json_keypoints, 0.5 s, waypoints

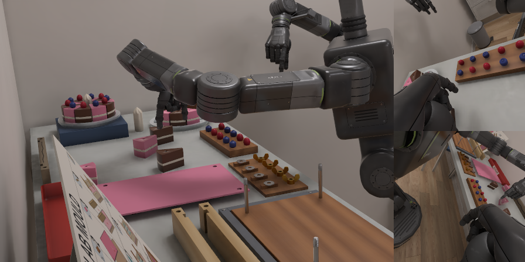R 296 -261 1013, 0 0 -100, 0 100 0, 51, tips 15 1 125, 15 92 126, 6 43 74, -10 40 66, -21 39 59. L 533 183 949, 0 0 -100, 39 92 0, 59, tips 15 3 124, 15 -98 125, 6 -44 74, -10 -40 66, -21 -39 59. Base. Camera -24 1548 1337, 32 -90 -28, -95 -32 -7
{"right": {"points": [296.3, -261.5, 1132.7, 295.8, -296.8, 1012.6, 295.8, -225.4, 1012.8], "thumb": [15.3, 1.5, 124.6], "index": [15.0, 92.2, 125.6], "middle": [6.2, 43.4, 74.2], "ring": [-10.3, 40.2, 66.4], "little": [-21.3, 39.1, 59.3]}, "left": {"points": [532.9, 182.7, 1069.4, 548.7, 218.9, 949.5, 517.7, 146.2, 949.4], "thumb": [14.6, 3.4, 124.2], "index": [14.6, -97.6, 125.4], "middle": [6.2, -43.7, 73.8], "ring": [-10.0, -40.1, 65.9], "little": [-21.4, -39.3, 59.4]}, "base": [0.0, 0.0, 0.000]}

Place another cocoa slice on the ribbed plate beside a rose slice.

{"right": {"points": [296.1, -260.8, 1132.6, 295.7, -296.1, 1012.5, 295.6, -224.8, 1012.7], "thumb": [15.3, 1.4, 124.6], "index": [15.1, 91.5, 125.6], "middle": [6.2, 43.4, 74.3], "ring": [-10.4, 40.3, 65.6], "little": [-20.9, 39.2, 59.5]}, "left": {"points": [490.1, 323.8, 1063.3, 519.4, 349.5, 943.1, 459.5, 298.2, 943.4], "thumb": [14.7, 3.4, 124.3], "index": [14.6, -97.5, 125.4], "middle": [6.2, -43.8, 73.7], "ring": [-10.0, -40.2, 65.4], "little": [-20.8, -39.4, 58.8]}, "base": [-0.1, 0.0, 0.000]}
